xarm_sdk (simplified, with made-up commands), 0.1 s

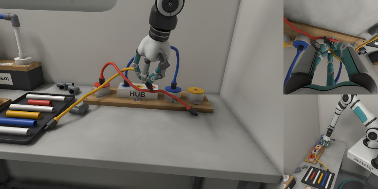R 587 74 129, 22 30 -93, 17 92 34, 18, tips 0 -16 147, 15 -5 146, 11 13 147, -11 13 147, -15 -5 146. Base. Camera 42 -190 321, 82 42 -39, 47 -88 4
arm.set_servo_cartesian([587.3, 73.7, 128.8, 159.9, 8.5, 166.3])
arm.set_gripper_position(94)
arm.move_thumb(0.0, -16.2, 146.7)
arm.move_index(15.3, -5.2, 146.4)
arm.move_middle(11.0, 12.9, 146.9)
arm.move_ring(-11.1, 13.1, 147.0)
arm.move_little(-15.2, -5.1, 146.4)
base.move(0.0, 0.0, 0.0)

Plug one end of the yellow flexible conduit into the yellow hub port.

arm.set_servo_cartesian([601.8, 86.1, 128.5, 150.9, 4.0, 163.8])
arm.set_gripper_position(16)
arm.move_index(15.0, -5.4, 146.7)
arm.move_middle(-2.9, 11.0, 142.0)
arm.move_ring(3.8, 10.1, 141.0)
arm.move_little(-15.0, -5.5, 146.7)
base.move(0.2, 0.2, 0.0)
